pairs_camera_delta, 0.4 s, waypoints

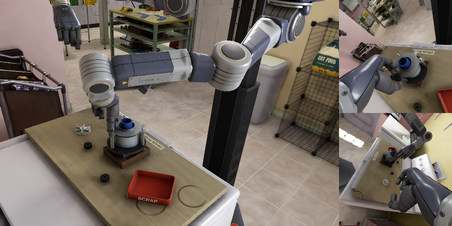R -332 -224 939, -7 87 49, 53 45 -72, 16, tips 17 25 107, 17 68 108, 6 43 74, -10 40 66, -22 39 60. L -164 41 761, -7 86 50, 10 50 -86, 28, tips 15 -25 124, 24 -68 126, 6 -68 125, -10 -40 66, -22 -39 59. Base. Camera 567, 7 -87 -49

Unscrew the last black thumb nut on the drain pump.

R: position x=+0 y=+0 z=+0 rotation rx=+0.1 ry=+0.0 rz=+0.0 thumb thumb_x=+0 thumb_y=-1 thumb_z=+0 index index_x=+0 index_y=-1 index_z=+0 middle middle_x=+0 middle_y=+0 middle_z=+0 ring ring_x=+0 ring_y=+0 ring_z=+0 little little_x=+0 little_y=+0 little_z=+0 | L: position x=+0 y=+2 z=-1 rotation rx=+0.4 ry=-5.5 rz=-3.3 grip=-23 thumb thumb_x=+0 thumb_y=-6 thumb_z=+0 index index_x=+0 index_y=+7 index_z=+0 middle middle_x=+0 middle_y=+7 middle_z=+0 ring ring_x=+0 ring_y=+0 ring_z=+0 little little_x=+0 little_y=+0 little_z=+0 | base forward=+0 left=+0 turn_left=+0.0
